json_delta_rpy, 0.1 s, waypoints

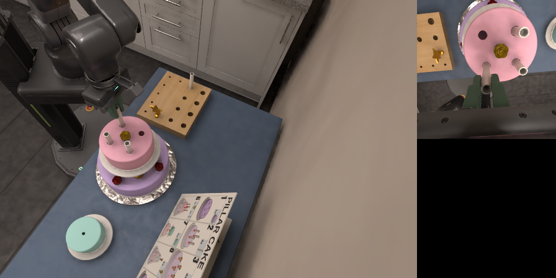R 281 -361 298, 0 0 -100, -50 -87 0, 14. Base. Camera 427 -753 869, 14 46 -88, 99 -9 11

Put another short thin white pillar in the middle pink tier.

{"arm": {"position": {"x": -0.1, "y": 0.2, "z": -36.9}, "rotation": {"roll": -0.5, "pitch": 0.0, "yaw": 0.1}, "grip": 0.08}, "base": {"forward": 0.2, "left": -0.3, "turn_left": 0.0}}
